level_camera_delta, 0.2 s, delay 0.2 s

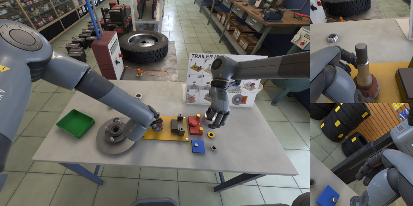R 234 449 294, -22 96 -18, -5 -20 -98, 32, tips 17 23 124, 26 71 125, 6 70 125, -13 40 67. L 9 577 358, 49 87 8, 27 -6 -96, 34, tips 17 -15 124, 27 -86 125, 6 -44 75, -13 -40 66. Head -2 49. Camera 1480, 0 75 66, 100 0 0

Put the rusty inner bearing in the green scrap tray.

R500500500500500500499t500500500i500500500m500500500r500500499 L500500500500500500493t499496500i499508500m500500501r500500500
